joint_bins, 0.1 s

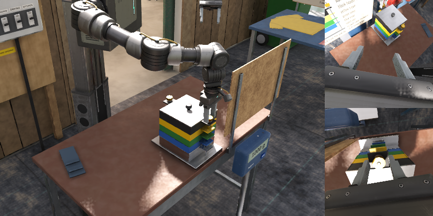R joints 81 22 -88 61 -85 -8 145, 624 -248 225, 1 -1 -100, -29 -96 1, 45. L joints 108 62 -95 122 -49 19 89, 487 210 479, 20 -67 -71, -96 -28 0, 71. Torso joints 908. Base. Camera 852 -1424 1049, -29 78 -55, 93 36 1

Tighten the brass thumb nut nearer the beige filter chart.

131 127 122 126 130 134 128 103 128 128 128 128 128 128 128 165 128 128 128 128
